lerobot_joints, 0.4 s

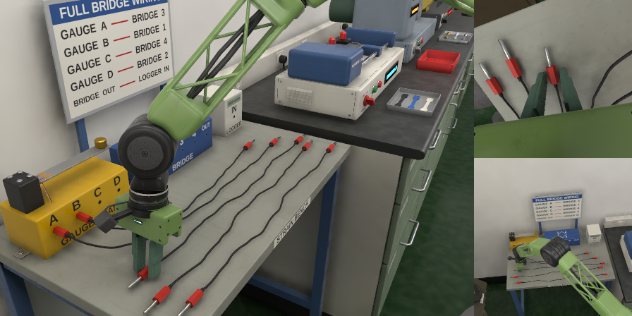R joints -14 62 76 13 36 -57, 1024 273 4, 8 15 -98, 88 -48 0, 25. Torso joints 685. Base. Camera 831 842 542, 5 -88 -47, -100 -5 0
{"j1.pos": -14.0, "j2.pos": 61.7, "j3.pos": 76.2, "j4.pos": 12.5, "j5.pos": 35.9, "j6.pos": -57.1, "grip.pos": 24, "t1.pos": 685.4, "forward.pos": 0.0, "left.pos": 0.0, "turn_left.pos": 0.0}

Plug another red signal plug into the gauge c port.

{"j1.pos": -14.1, "j2.pos": 62.0, "j3.pos": 76.1, "j4.pos": 12.6, "j5.pos": 35.6, "j6.pos": -57.2, "grip.pos": 24, "t1.pos": 685.4, "forward.pos": 0.0, "left.pos": 0.0, "turn_left.pos": 0.0}
